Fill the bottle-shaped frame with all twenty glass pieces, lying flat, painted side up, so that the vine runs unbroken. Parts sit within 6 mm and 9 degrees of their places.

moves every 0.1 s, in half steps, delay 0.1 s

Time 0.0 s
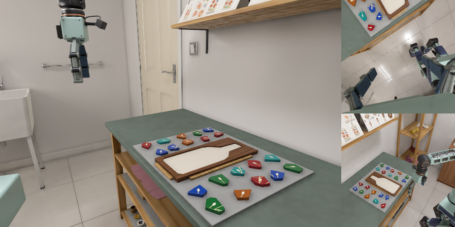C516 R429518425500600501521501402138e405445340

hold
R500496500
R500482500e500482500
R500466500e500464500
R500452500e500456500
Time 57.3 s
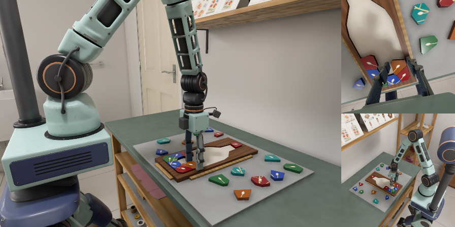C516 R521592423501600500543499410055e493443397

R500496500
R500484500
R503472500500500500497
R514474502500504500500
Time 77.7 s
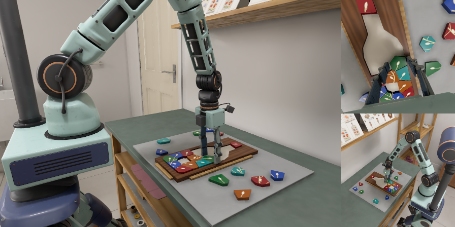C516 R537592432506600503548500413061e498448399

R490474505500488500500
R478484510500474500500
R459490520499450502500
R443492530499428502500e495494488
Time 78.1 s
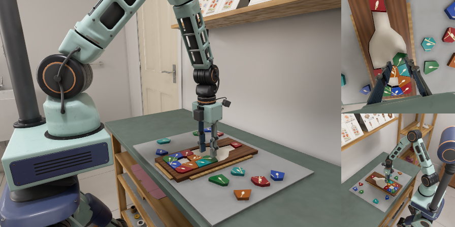C516 R534587434505600504560500420044e495445397

R433496532499418502500e496496489
R433498532497418503500e498498496
R433498532496418502500e499500502
R433500532497418500500e500500506
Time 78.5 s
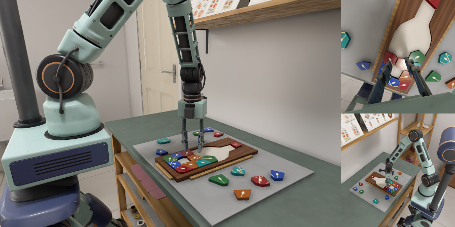C516 R520586441502600504595500469044e493444396

R433502532499418502500e502502510
R431504533499416502500e504506514
R434506533497416500500
R433506532497418500500
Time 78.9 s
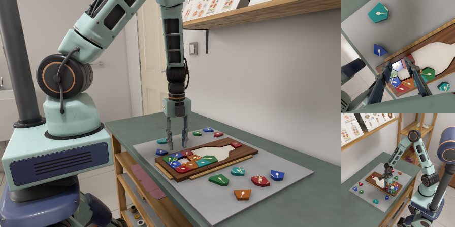C516 R505586448500600502595499531044e493444398

R431508533498418499500
R437510530498424499500
R453512523500442500500
R471512515500464500500
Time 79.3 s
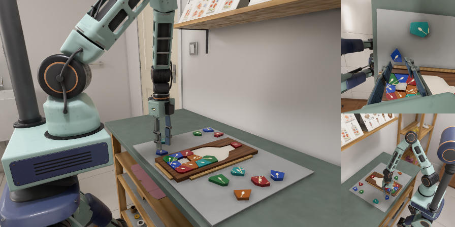C516 R491588455501600500561500579044e494445405

R486508507500484500500
hold
hold
hold
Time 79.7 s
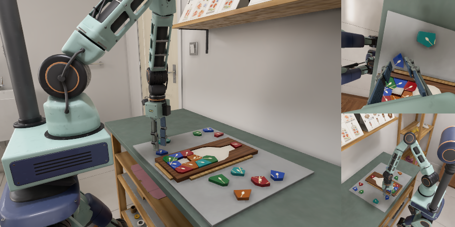C516 R489590456501600500552500585044e494447408

R502510501
R502520501
R500524500
R500518500
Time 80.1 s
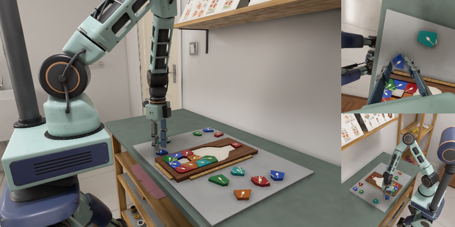C516 R489593456501600500552500585044e495448409

R500510500
R500504500500500500484
R500502500
hold
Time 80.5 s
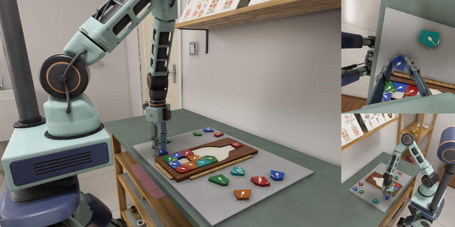C516 R489595456501600500552500585041e496450411

hold
R500498500
R500484500e500494484
R501470498500502500500
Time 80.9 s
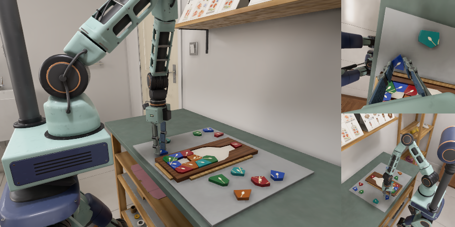C516 R489594456501600500552500585034e496450411

R512472495500512500500
R532480491500526500500
R561486481500552500500
R585488473500576500500
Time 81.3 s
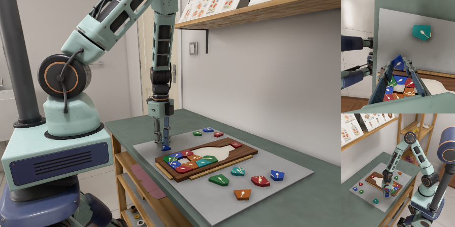C516 R494589455501600500564499576034e495447406

R594490471500586500500
R596492469500586500500
R597494468500586500500
R597496468501586498500e514510478
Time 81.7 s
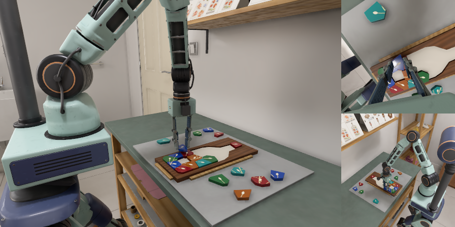C516 R514587448500600500597500522034e496446399

R597498468500586497500
R597500468498586499500
R596502469498586499500
R591506471500582497500
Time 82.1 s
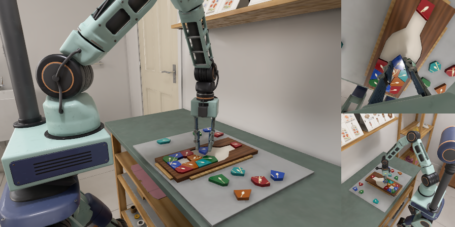C516 R535586441500600500591500458034e500449395

R569510478500560497500
R542510486500536497500
R519506493500518497500
hold
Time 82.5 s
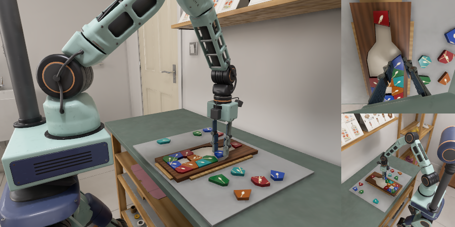C516 R548588436501600500567500426034e504454396

R500498500500500500500
hold
R500500500
hold
R500506500
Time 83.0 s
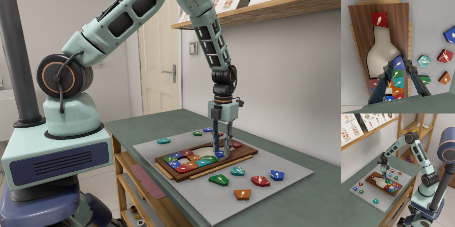C516 R548588436501600500567500425034e504454396

R502512501500502500500
R500516500
R500518497
R500512497
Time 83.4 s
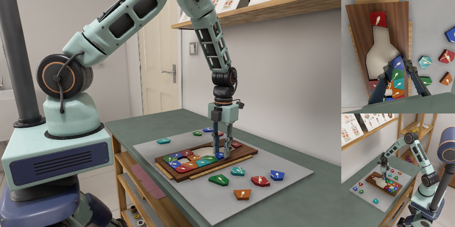C516 R549590436501600500566500425034e505455397

R498504499500500500510
R498500499500500500507
R500500500
hold
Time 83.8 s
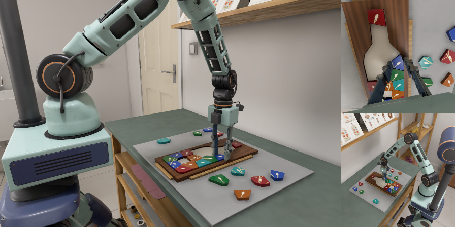C516 R548592436501600500566500425042e505456397

R500498500
R500486500
R501472498500500500518
R512472489500506500500
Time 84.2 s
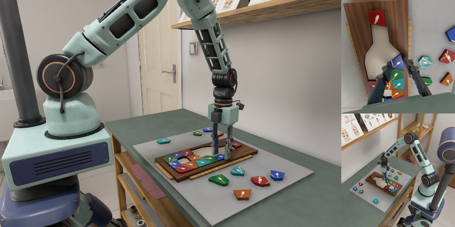C516 R549590436501600500566500425041e505455397

R531482477500516500500
R561490455500534500500e512512474
R582492436500548500500e522524469
R593498427500552500500
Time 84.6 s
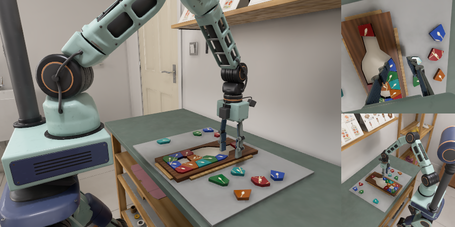C516 R558586429501600500551500414059e505455393

R595502427500552500500
R595508427500552500500
R591512428500550500500
R567516447500538500500
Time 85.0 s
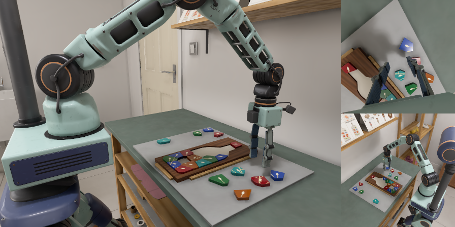C516 R578587412500600500514500401059e511463388

R540516469500524497500
R519510487498512496500
hold
R502500501
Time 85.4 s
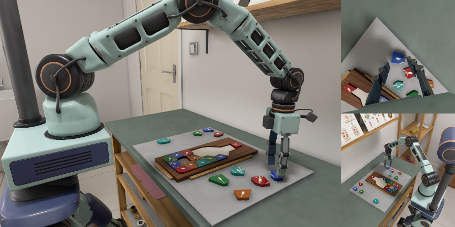C516 R586589406501600500498500400059e515471386

R500500500
R500502500
R499512502
R499522502
R500524500
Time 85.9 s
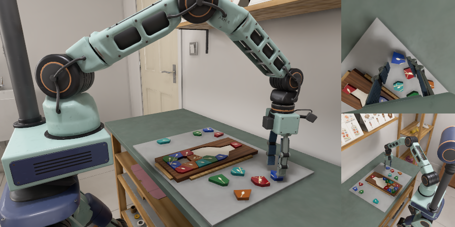C516 R586590406501600500498500400059e516471387

R502518501
R502510501500498500500
R500504500500498500484
hold
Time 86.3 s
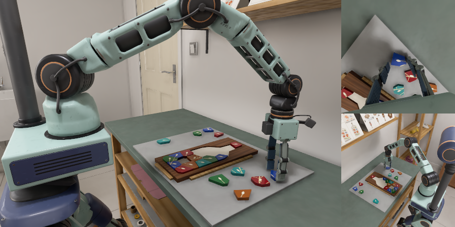C516 R586594407501600500499500400059e517474387

hold
hold
R500498500
R500484500
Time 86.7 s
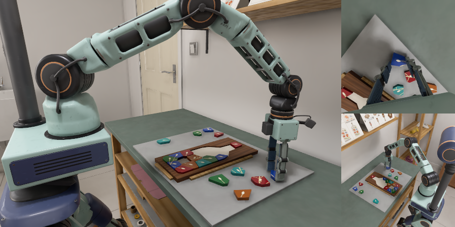C516 R586594407501600500499500400050e517474387

R499470502500502500500
R491470511500512500500
R478480526502524501500
R460484550500546500500
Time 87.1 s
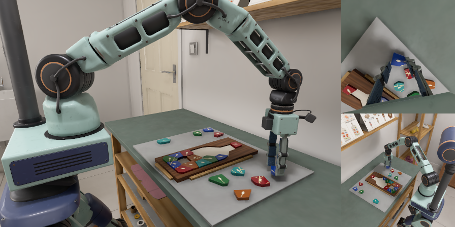C516 R585590407501600500495500400050e515470387

R443484569499568502500e472458550
R433488580499576502500
R433492577500578503500
R435494578500578500500
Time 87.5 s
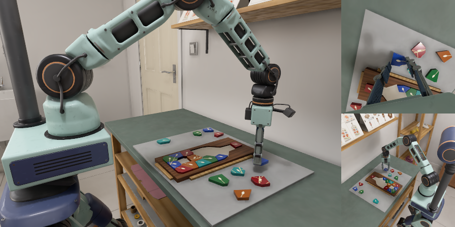C516 R574587421501600500453500412050e509462398

R435498578500578500500
R432502579500578500500
R436506574500574500500
R453508557500556500500
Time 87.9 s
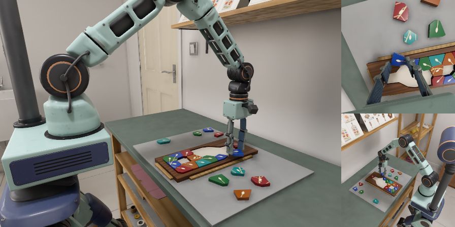C516 R560586438501600500412501453050e501456413

R471510536502534501500
R488508514502516501500
hold
R500500500
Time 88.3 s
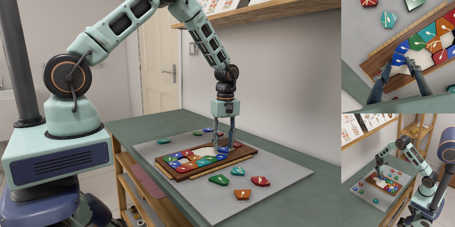C516 R553588447501600501402501481050e497455421

hold
hold
R500504500
R503510500
R503516500
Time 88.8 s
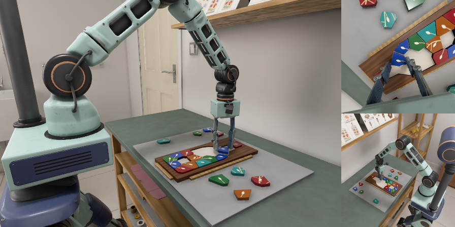C516 R553589447501600501402501481050e497455421

R503518497
R501512496
R500506497500500500510
R501502498500500500507
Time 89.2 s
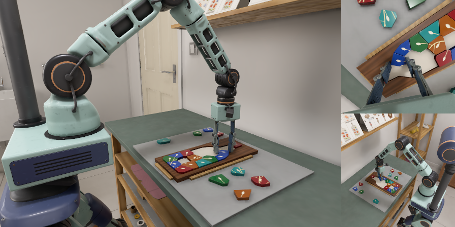C516 R553592447501600501402501481050e499457421

hold
hold
R500496500
R500484500
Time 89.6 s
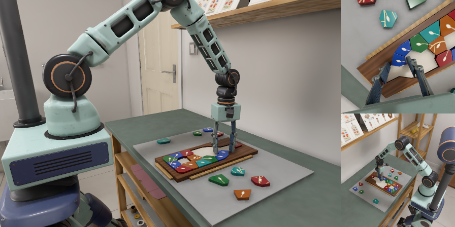C516 R553592447500600501402501481057e499458421

R500472503500498500500
R501474514500490500500
R504482532500478500500
R507490565500460500500e507516514
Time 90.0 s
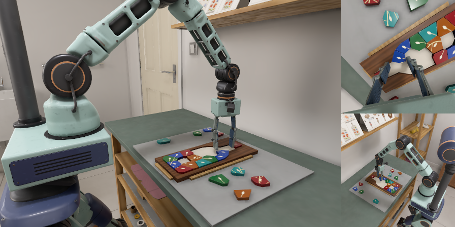C516 R554587448501600501403501476057e497455421

R511492594500442500500e512530523
R513496604498434499500e514540533
R512500605500432500500
R512502605500432500500
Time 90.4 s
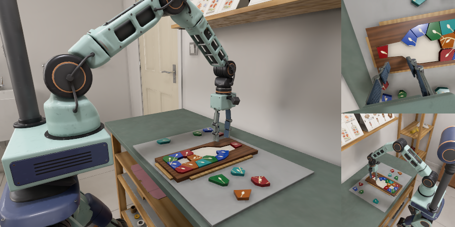C516 R556586468500600500422500437057e499461426

R513504607501432498500
R513510607501434498500
R514514600501436498500
R510516574501452498500
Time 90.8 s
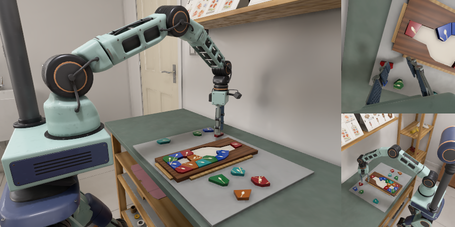C516 R559587491500600500463500407057e503475435

R506514545503472500500
R503508521503486500500
R502502507
hold
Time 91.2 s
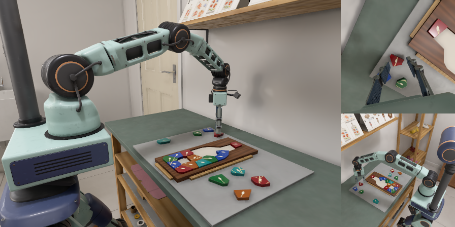C516 R560589500500600500482500402057e503487441

hold
R503512500
R502522501
R500524500
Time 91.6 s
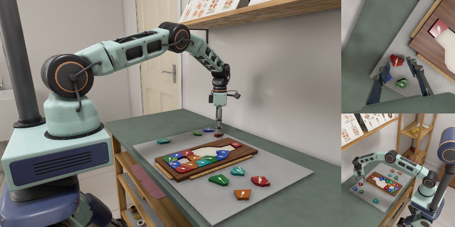C516 R560591500500600501482501402057e504487441

R500518500
R500510500
R500504500500500500482
R500502500
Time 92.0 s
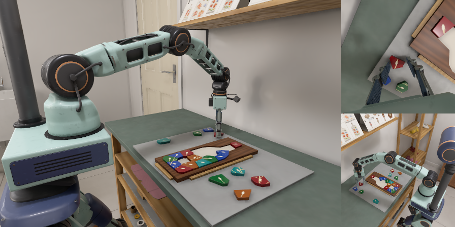C516 R560594500500600501482501402057e504489441

hold
hold
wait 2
R500498500
R500484500
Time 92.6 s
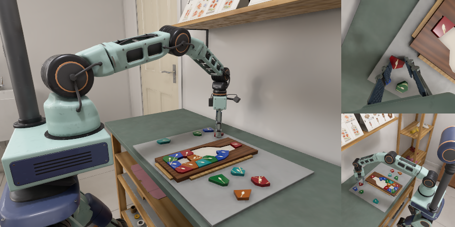C516 R560594500500600501482501402044e504490441

R500470497500498500500
R499468486500488500500
R498480472500474500500
R497484445500448500500
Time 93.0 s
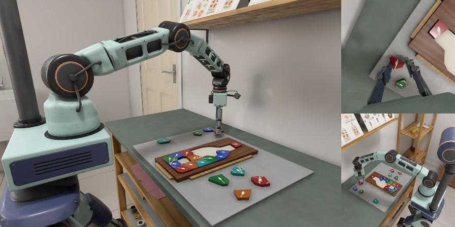C516 R560589499501600501486501401044e504485440

R496484419499424502500
R494486410499414502500
R494492410499412502500e520454419
R494496410499412502500e518464418
